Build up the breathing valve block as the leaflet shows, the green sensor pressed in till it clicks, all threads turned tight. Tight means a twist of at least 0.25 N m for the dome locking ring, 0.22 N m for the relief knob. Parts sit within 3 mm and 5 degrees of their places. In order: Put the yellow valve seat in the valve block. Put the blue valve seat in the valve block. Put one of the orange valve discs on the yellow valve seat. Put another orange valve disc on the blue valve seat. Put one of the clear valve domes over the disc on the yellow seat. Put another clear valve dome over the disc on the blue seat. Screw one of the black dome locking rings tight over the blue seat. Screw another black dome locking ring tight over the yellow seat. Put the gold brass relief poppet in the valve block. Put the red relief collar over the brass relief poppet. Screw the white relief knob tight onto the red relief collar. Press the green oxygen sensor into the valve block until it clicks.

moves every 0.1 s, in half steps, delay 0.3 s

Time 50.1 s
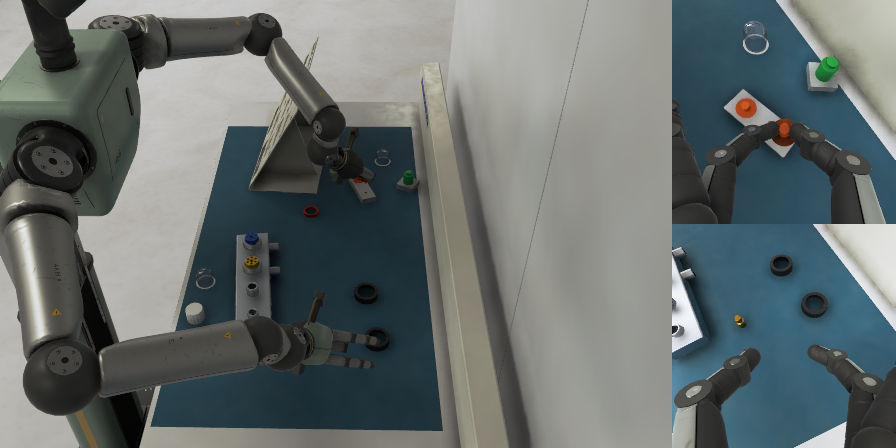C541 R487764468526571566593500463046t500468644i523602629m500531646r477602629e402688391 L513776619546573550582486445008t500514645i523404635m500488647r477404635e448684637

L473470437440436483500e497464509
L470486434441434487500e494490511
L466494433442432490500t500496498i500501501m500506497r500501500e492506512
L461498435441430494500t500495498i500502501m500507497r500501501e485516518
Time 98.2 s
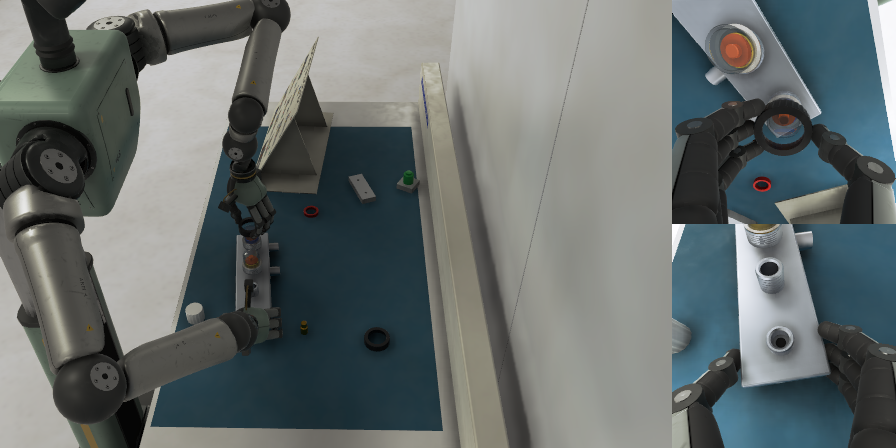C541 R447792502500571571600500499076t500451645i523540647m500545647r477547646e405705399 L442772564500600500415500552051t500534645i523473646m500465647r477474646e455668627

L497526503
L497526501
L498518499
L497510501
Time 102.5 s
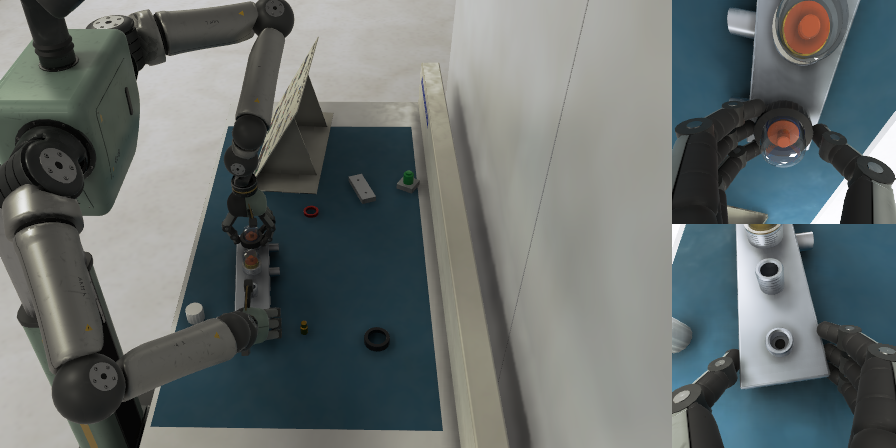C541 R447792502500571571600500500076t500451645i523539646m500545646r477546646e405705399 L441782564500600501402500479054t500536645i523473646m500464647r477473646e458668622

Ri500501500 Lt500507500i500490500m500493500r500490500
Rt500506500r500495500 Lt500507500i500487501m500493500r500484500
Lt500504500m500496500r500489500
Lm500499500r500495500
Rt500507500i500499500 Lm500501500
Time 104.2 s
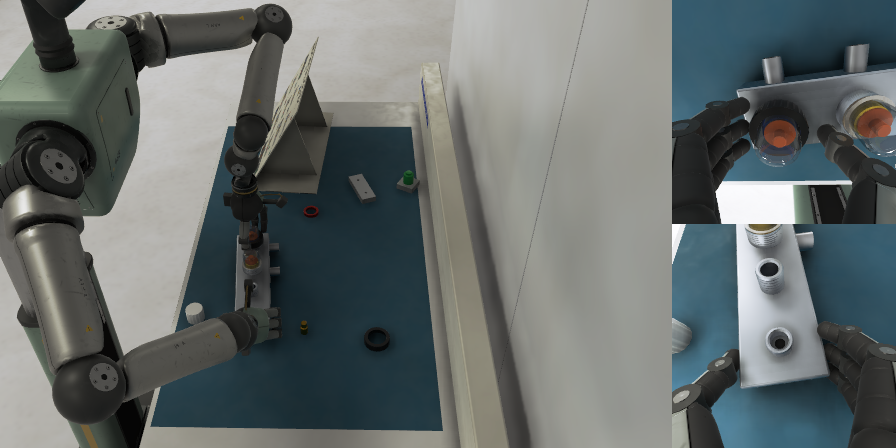C541 R447792502500571571600500499076t500450645i523540646m500545646r477546646e405706399 L441782563500600500499500400066t500542645i523459647m500459647r477458646e456675625

L500500500500392500500
L499500502500390500500e495510507
L499500504501390498500
L499498502501390498500
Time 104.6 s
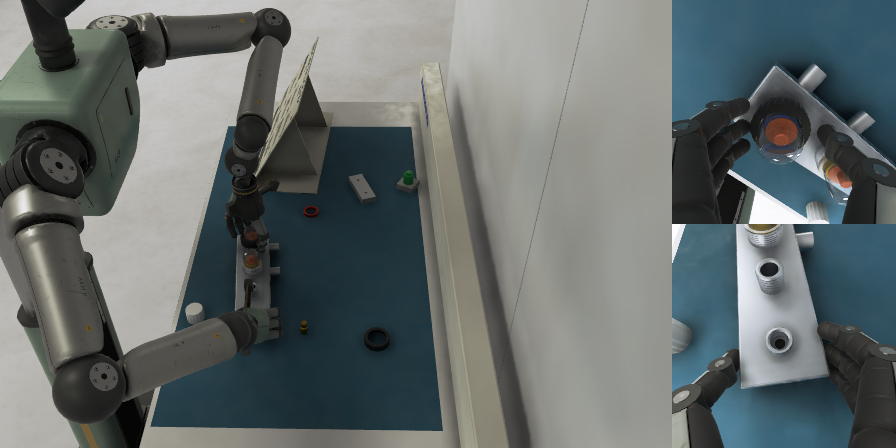C541 R447792502500571571600500499076t500450645i523540646m500545646r477546646e405706399 L442782563500600500573500432066t500542645i523459647m500459647r477458646e455678626

L499498502501392498500
L499500504500390500500e494510504
L499500504500392500500
L497498503501392498500e503490497
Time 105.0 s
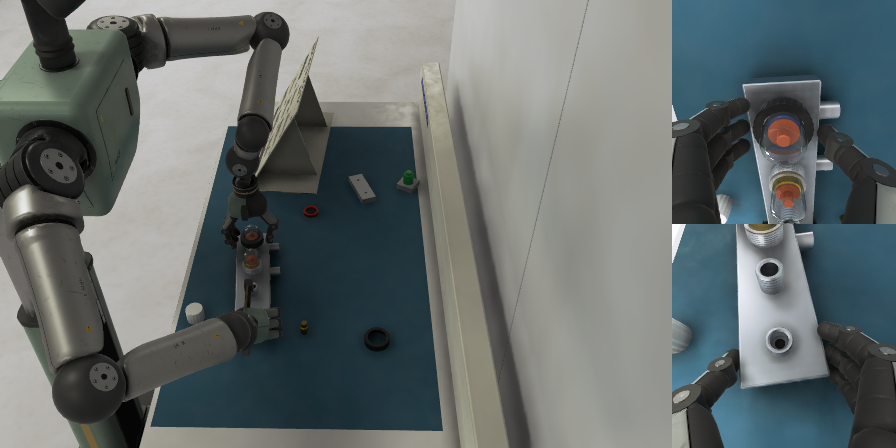C541 R447792502500571571600500499076t500450645i523540646m500545646r477546646e405706399 L442782563500600500600500507066t500542645i523459647m500459647r477458646e454681628

L497498503501390498500e504488495
L497498501501390498500
L497500503500390500500e495508507
L497500503500390500500
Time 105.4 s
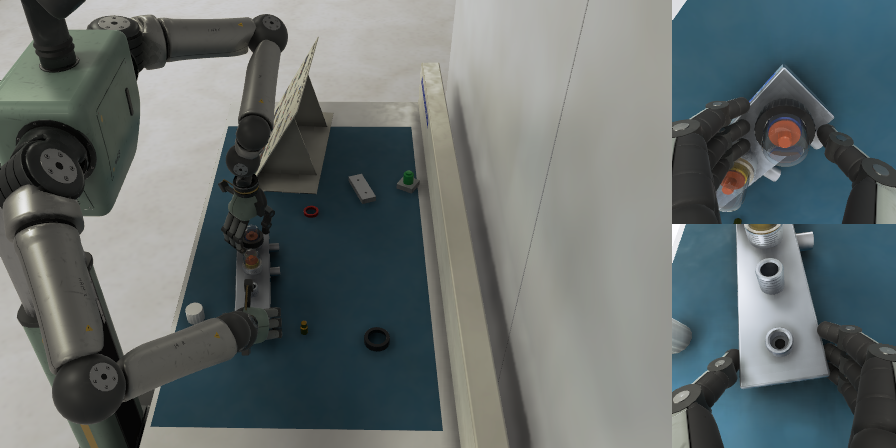C541 R447792502500571571600500499076t500450645i523540646m500545646r477546646e405706399 L442782564500600500563500578066t500542645i523459647m500459647r477458646e453681629

L497500503501398498500e504488499
L497498501501436498500
L498498499500478500500
hold
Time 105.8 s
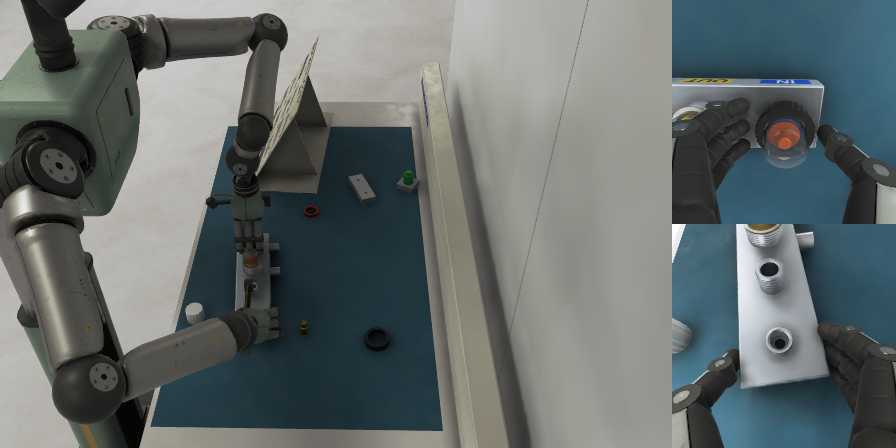C541 R447792502500571571600500499076t500450645i523540646m500545646r477546646e405706399 L442782564500600500486500599066t500542645i523459647m500459647r477459646e453682630

hold
Lt500498500i500502500m500502500r500502500
Lt500495500i500505500m500505500r500505500
Lt500492500i500508500m500508500r500509500
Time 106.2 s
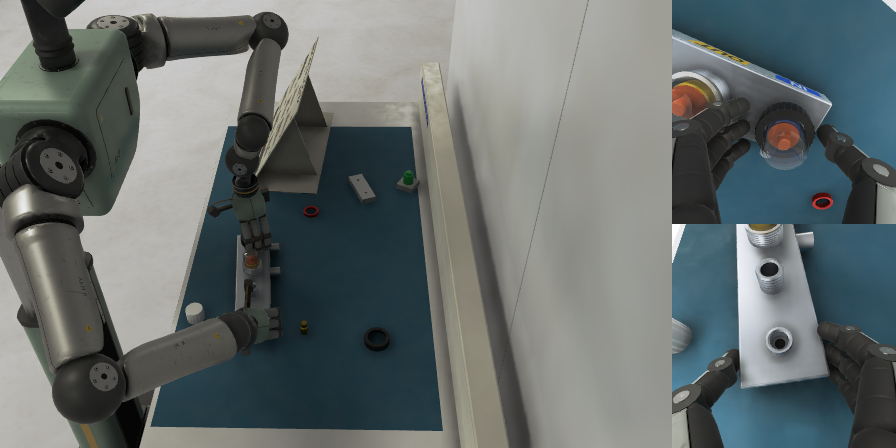C541 R447792502500571571600500499076t500450645i523540646m500545646r477546646e405705399 L442782564500600500458500591066t500542645i523459647m500459647r477459646e453681629

Lt500489500i500511500m500510500r500511500
Lt500488500i500511500m500512500r500511500
Lt500498499i500500499m500500499r500499500
Lt500495498i500498499m500502499r500498500
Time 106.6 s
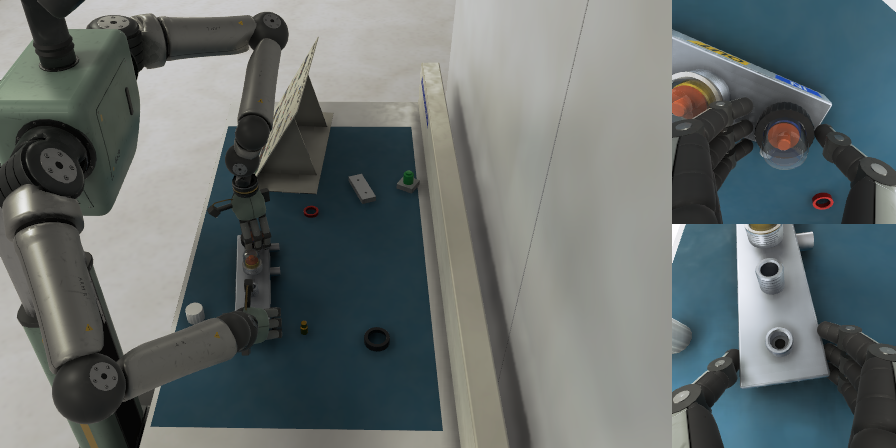C541 R447792502500571571600500499076t500450645i523540646m500545646r477546646e405705399 L442782564500600500458500591058t500539645i523463647m500463647r477463646e453681629

Lt500491497i500499499m500505498r500499499
L499498502500508500500t500490498i500502500m500506499
L500498500500546500500t500488498i500504500m500508499r500504500
L501498498500586500500i500504500m500509499e509482493
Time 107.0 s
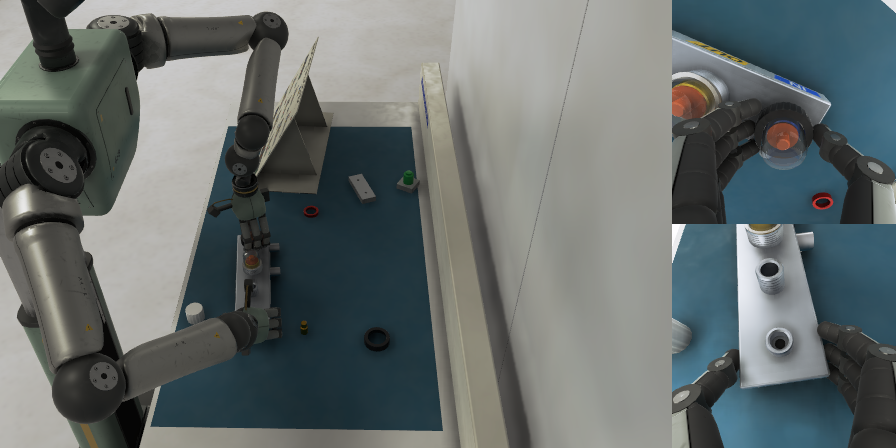C541 R447792502500571571600500499076t500450645i523540646m500545646r477546646e405705399 L442782564500600500458500591053t500536645i523469646m500465647r477468646e453681629

L501498498500606500500m500510499r500503500
L501498496499610502500
L499498496499612502500
L499498496497612501500e507480492
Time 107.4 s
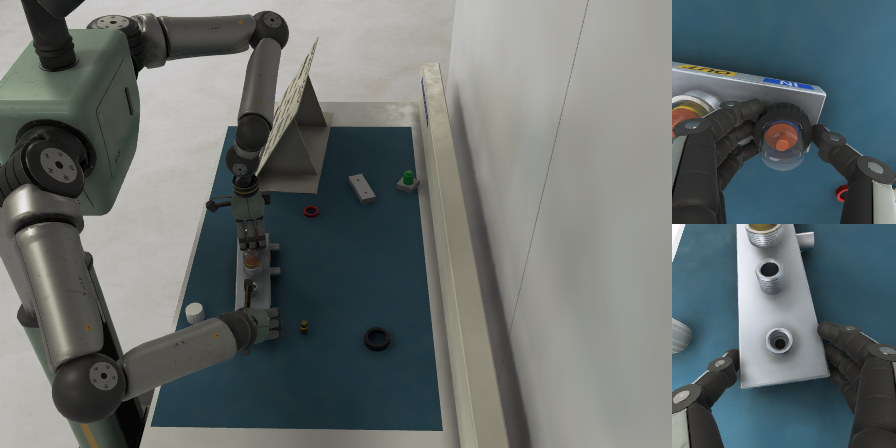C541 R447792502500571571600500499076t500450645i523540646m500545646r477546646e405705399 L442782564500600500490500600052t500534645i523472646m500465646r477471646e454679628

L499498496498612499500t500488498
L498498495498610499500
L498498495499612502500
L496498494499612502500e508484484
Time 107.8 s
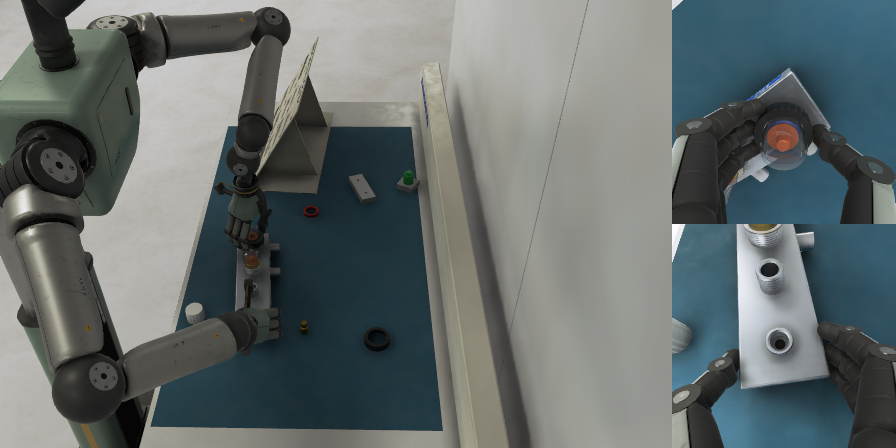C541 R447792502500571570600500499076t500450645i523540646m500545646r477546646e405705399 L442782564500600500566500575051t500535645i523473646m500466647r477472646e455676627

L496498494499612502500
L496498494497612501500
L493498495497612501500e507480487
L493498495499612502500
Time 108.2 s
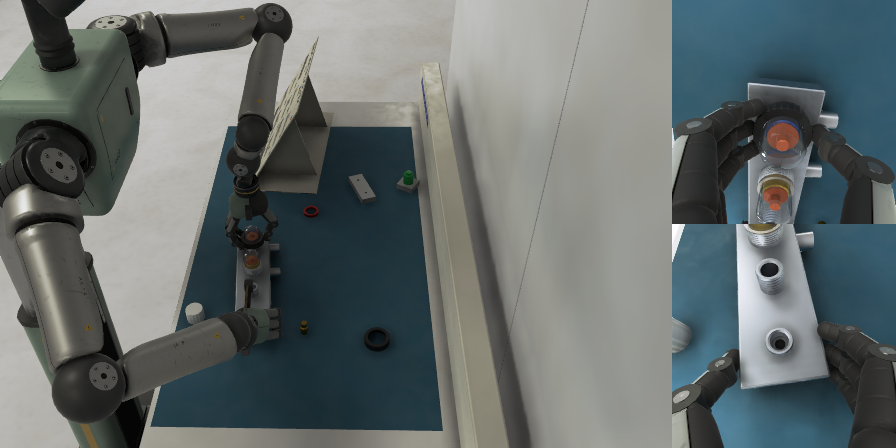C541 R447792502500571570600500499076t500451645i523540646m500545646r477546646e405705399 L442782564500600501600500503051t500534645i523473646m500465647r477472646e456673625

L492498497499612502500
L494498498499612502500e499508504
L494498500499612502500t500491498i500503499m500512498r500503499
L493498502497610501500
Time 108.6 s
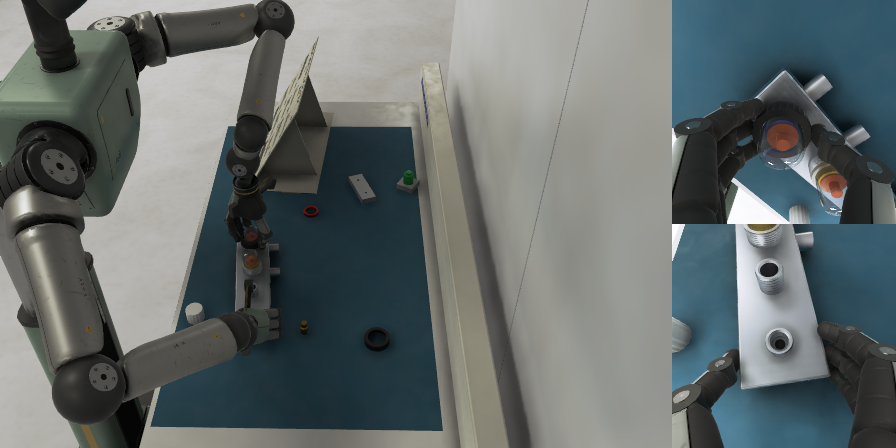C541 R447792502500571570600500499076t500451645i523540646m500545646r477546646e405706399 L442782563500600500569500428051t500533645i523472646m500464647r477471646e458669621

L495498502498612499500e499498504
Re501504503 L495498502500610500500e498506506
L497498503499612502500
L496498505499610502500
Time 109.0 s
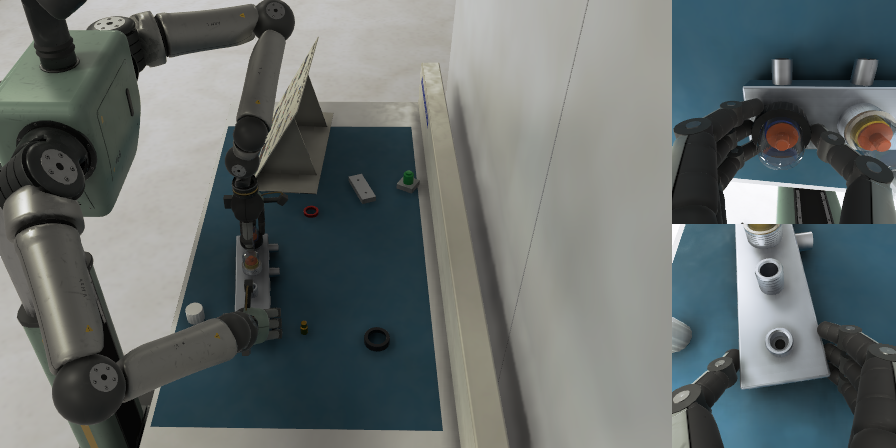C541 R447792502500571571600500500076t500451645i523540646m500545646r477546646e405706399 L442783563500600500493500400051t500533645i523472646m500464647r477471646e458669622

L498498506500610500500
L499498504500602500500
L499498504500566500500
L499498502500524500500
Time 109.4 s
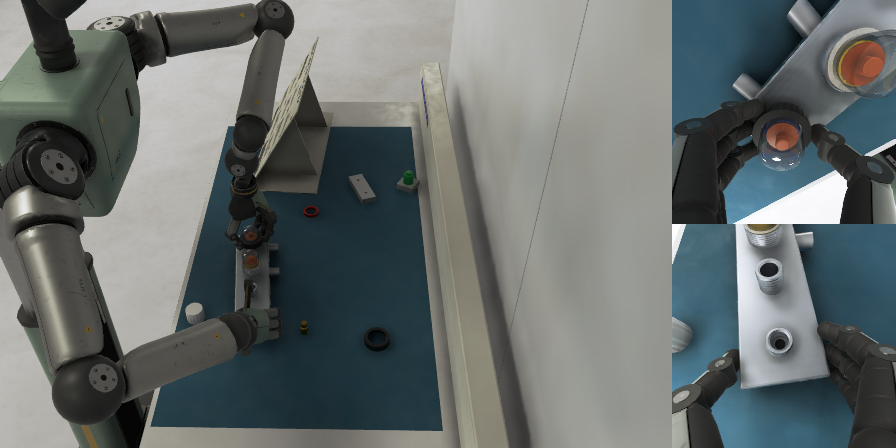C541 R447792502500571571600500500076t500451645i523540646m500545646r477546646e405706399 L441783563500600500422500437051t500534645i523473646m500464647r477471646e458669622

hold
hold
hold
Lt500492499i500501500m500509499r500502500
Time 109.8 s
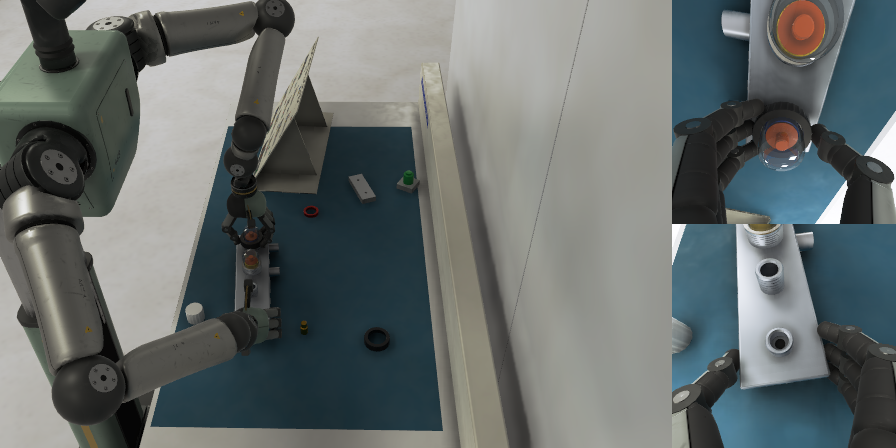C541 R447792502500571571600500500076t500451645i523540646m500545646r477546646e405706399 L441783564500600500402500482051t500534645i523473646m500464647r477471646e458667621

Lt500497500m500503500r500501500
Lt500501500i500499500m500499500r500499500
hold
Lt500501500i500499500m500499500r500499500
Lt500501500i500498500m500499500r500499500
Lt500503500i500497500m500497500r500496500
Lt500507500i500491500m500494500r500491500
Li500489501m500494500r500490501
Lm500497500
Li500495500m500500499
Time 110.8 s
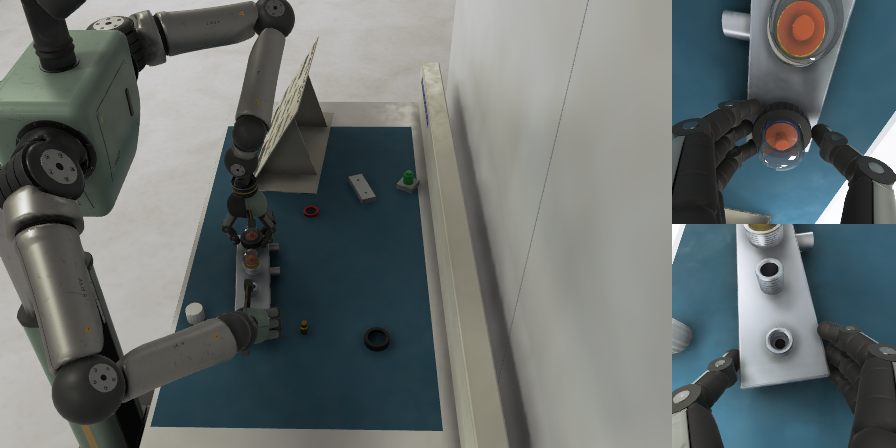C541 R447792502500571571600500499076t500451645i523540646m500545646r477546646e405706399 L441782564500600500402500482058t500537645i523470646m500461647r477468646e458667621

Lm500502500
L497498501500492500500
Re501502503 L497498501500454500500m500501500e499502502
Re506496502 L497500501500414500500
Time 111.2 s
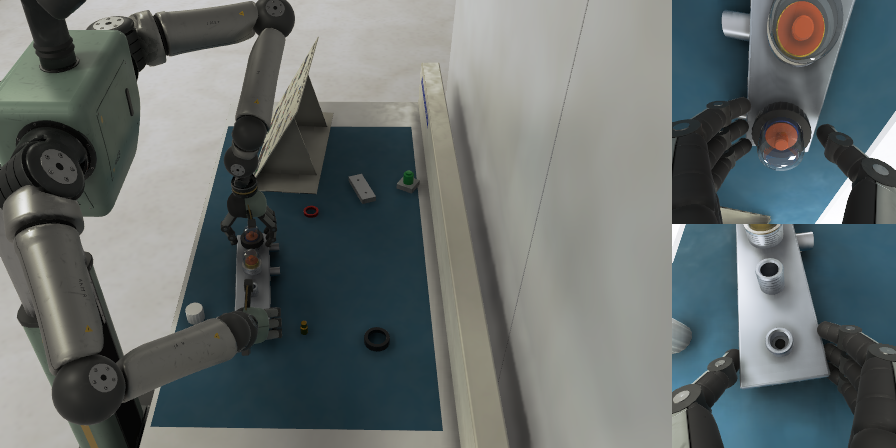C541 R447792502500571571600500499076t500451645i523540646m500545646r477546646e405706399 L441782564500600500402500482067t500542645i523460647m500458647r477460647e458667621

L498500499501394498500
L498500499501392498500
L498498499501390498500
L497498501501388498500e497514509
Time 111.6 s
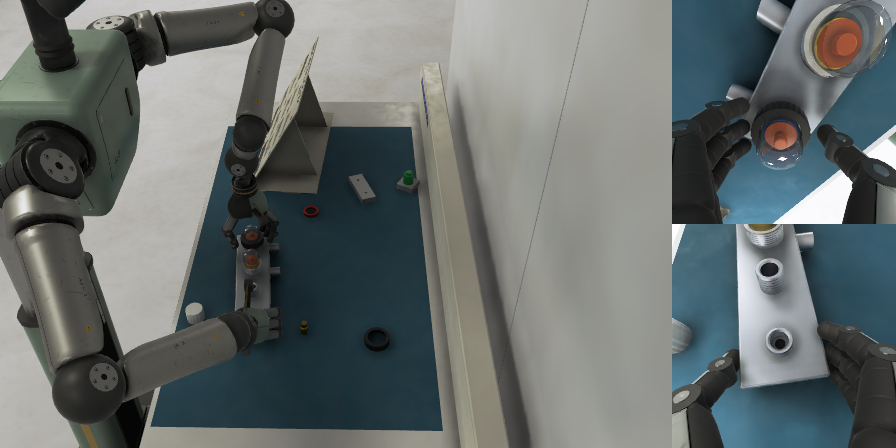C541 R447792502500571571600500499076t500451645i523540646m500545646r477546646e405706399 L441782563500600500418500442066t500542645i523459646m500459647r477459647e458668621

L498498499501388498500
L498500499500390500500
L500500500501390498500e497514509
L499500502501392498500
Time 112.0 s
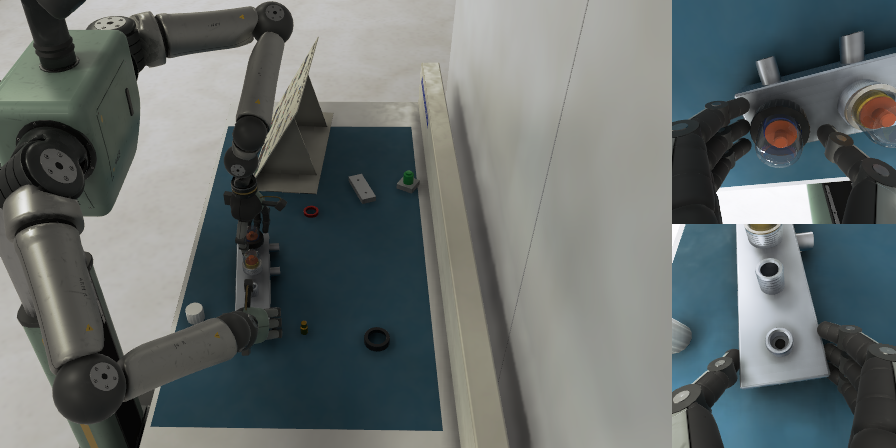C541 R447792502500571571600500499076t500451645i523540646m500545646r477546646e405705399 L441782563500600500487500401066t500542645i523459646m500459647r477459647e457672623

L500498500501390498500
L501498503501390498500e495512509
L500500500501390498500
L499500502501390498500
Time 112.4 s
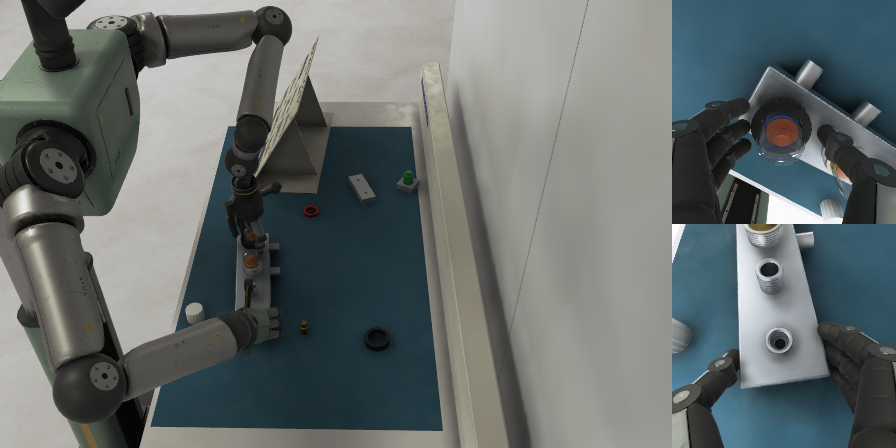C541 R447792502500571571600500499076t500451645i523540646m500545646r477546646e405705399 L441782563500600500564500424066t500542645i523459646m500459647r477459647e456676625

L499500502501390498500e496512511
L499498504500390500500
L499498504500388500500
L499498502501390498500e495510507
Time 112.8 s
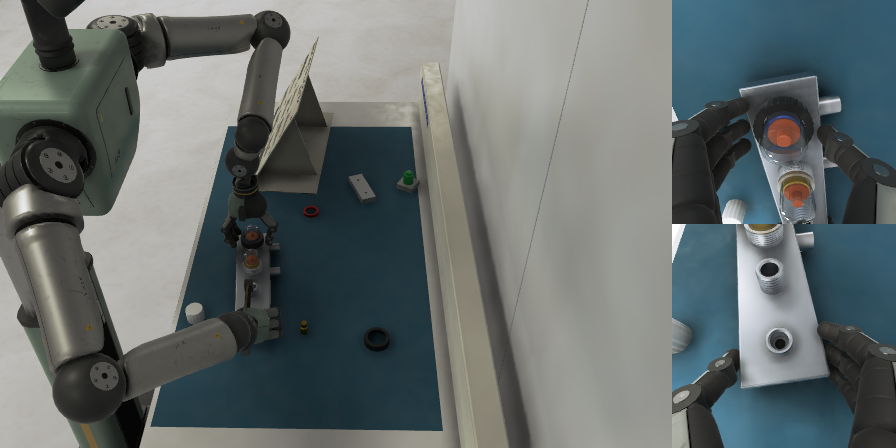C541 R447792502500571571600500499076t500451645i523540646m500545646r477546646e405705399 L442782563500600500600500495066t500542645i523459646m500459647r477459647e455679627

L497500503501390498500
L497500503501390498500
L497500503501390498500e503492497
L497498501501388498500e508482496
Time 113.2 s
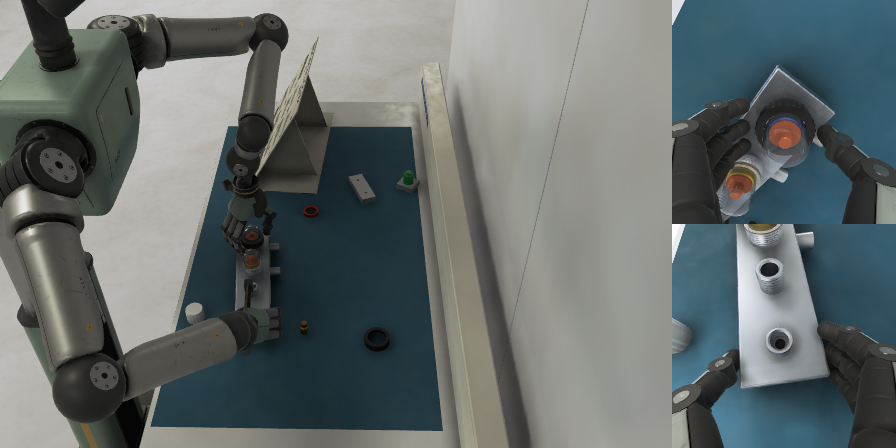C541 R447792502500571571600500499076t500451645i523540646m500545646r477546646e405705399 L442782563500600500571500570066t500542645i523459646m500459647r477459647e453682629

L497498501500390500500
L497498503500398500500
L497498503501436498500
L496500501500478500500
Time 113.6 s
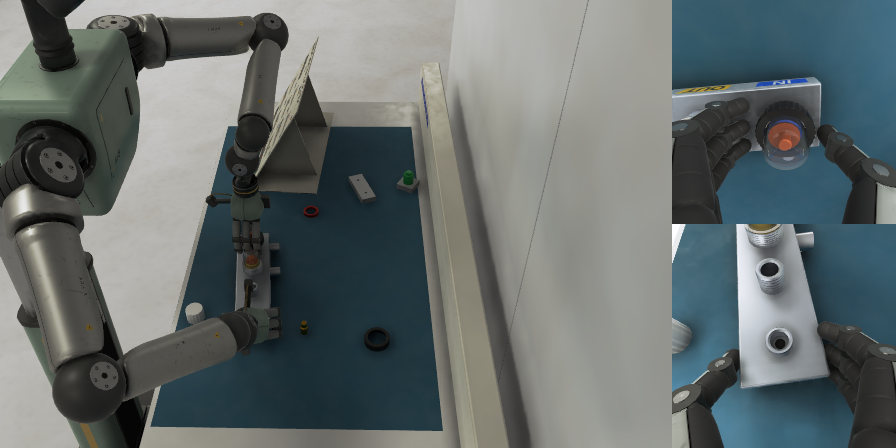C541 R447792502500571571600500499076t500451645i523540646m500545646r477546646e405705399 L442782564500600500496500600066t500542645i523459646m500459647r477459647e453681629

L498500499
hold
Lt500498500i500502500m500502500r500502500
Lt500495500i500505500m500505500r500505500
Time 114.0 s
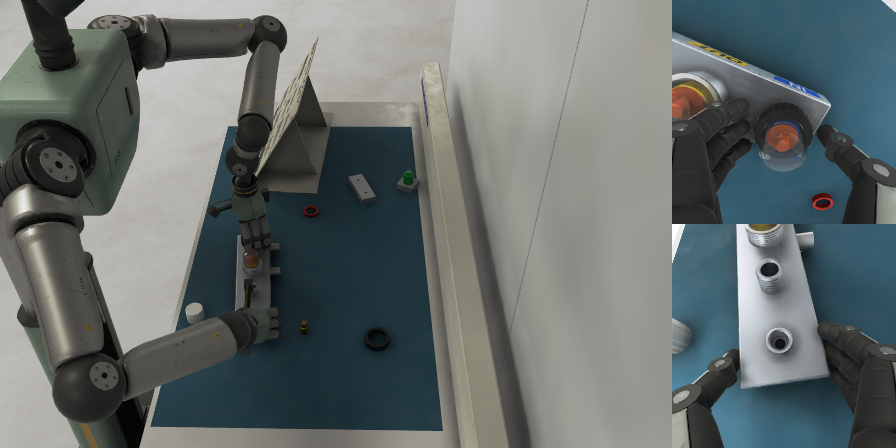C541 R447792502500571571600500499076t500451645i523540646m500545646r477546646e405705399 L442782564500600500458500591066t500542645i523459646m500459647r477459647e452683630

Lt500491500i500508500m500508500r500508500
Lt500489500i500511500m500511500r500510500
Lt500488500i500511500m500512500r500511500
Lt500498499i500499500m500500499r500500499
Lt500495498i500498500m500503499r500499499
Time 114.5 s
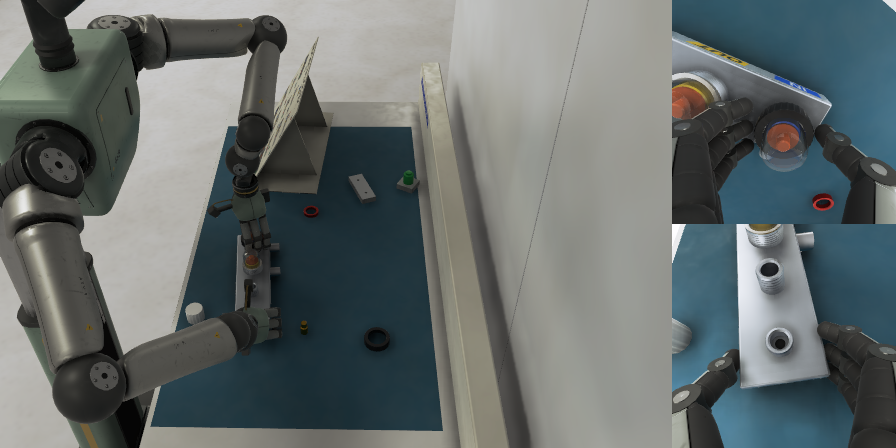C541 R447792502500571571600500499076t500451645i523540646m500545646r477546646e405705399 L442783564500600500459500591058t500539645i523463646m500463647r477464647e452683630

Lt500491497i500499499m500505498r500500499
L498498499500508500500t500490498m500506499
L500498500500546500500t500489498i500504499m500509499r500504499e506488496
L501498498498586499500
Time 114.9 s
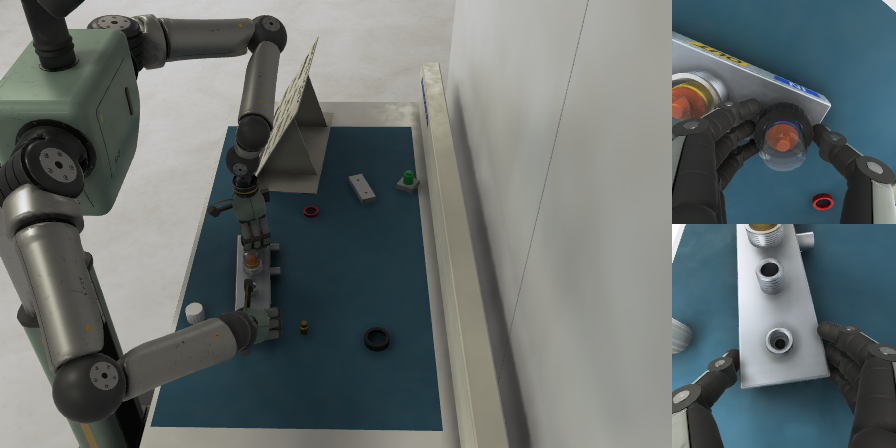C541 R447792502500571571600500499076t500451645i523540646m500545646r477546646e405705399 L442782564500600500459500591053t500535645i523469647m500465647r477469646e452683630

L501498498498606499500t500489498i500503500m500510499r500504500
L501498498500610500500m500509499r500503500e510480491
L499498496500612500500
L499498496499610502500
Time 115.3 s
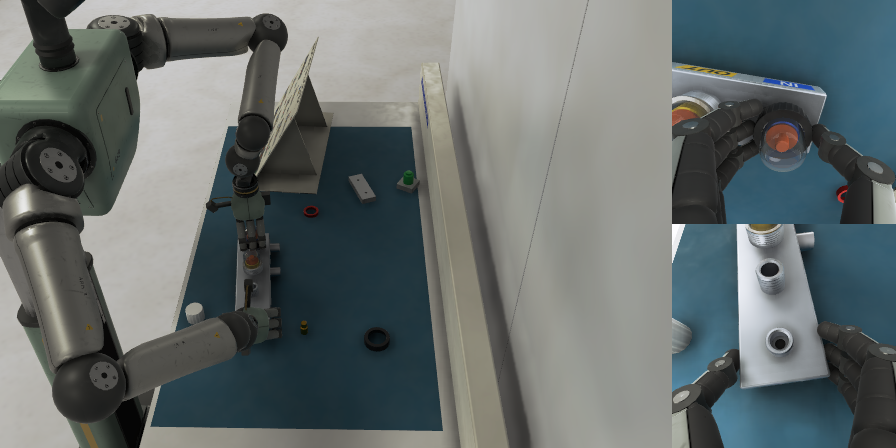C541 R447792502500571571600500499076t500451645i523540646m500545646r477546646e405705399 L442783564500600500491500600051t500534645i523472645m500465647r477471646e453682630

L498498495499610502500
L498498495499610502500e508484488
L496498494497612501500
L496498494497612501500
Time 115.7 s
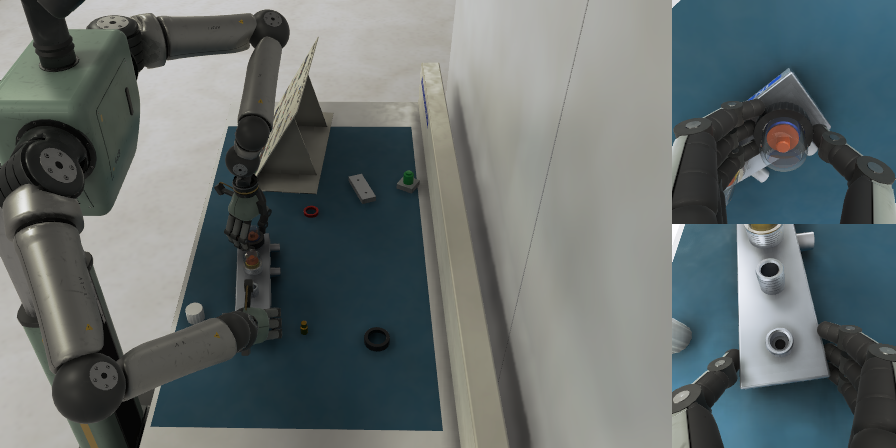C541 R447792502500571570600500499076t500451645i523540646m500545646r477546646e405705399 L442783564500600500567500575051t500534645i523473646m500466647r477472646e454679628

L496498494498612499500e508482484
L494498494500612500500
L494498494499610502500
L493498495499610502500
